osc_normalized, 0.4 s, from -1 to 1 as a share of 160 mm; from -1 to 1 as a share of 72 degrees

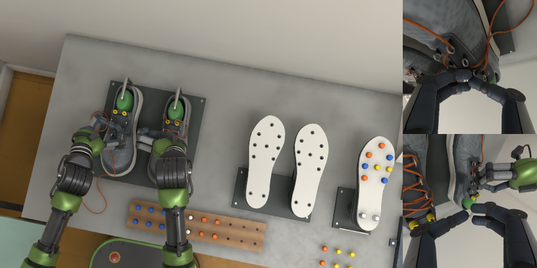R 629 1 172, 35 71 -61, -37 70 61, 3, tips 0 -11 129, 12 10 131, -12 10 130. L 637 103 109, 59 -43 -68, 66 75 9, 0, tips 0 6 129, 12 -5 130, -12 -4 130. Base. Camera 489 -206 1452, 13 4 -99, 19 -98 -1

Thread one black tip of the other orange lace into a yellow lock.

[-0.007, -0.105, 0.079, 0.170, 0.069, -0.111, 0.92, 0.000, -0.007, 0.001, 0.000, 0.006, 0.000, 0.000, 0.000, 0.000, -0.024, -0.067, 0.020, 0.038, -0.013, -0.028, 1.00, 0.000, 0.000, 0.000, 0.000, 0.000, 0.000, 0.000, 0.000, 0.000, 0.000, 0.000, 0.000]
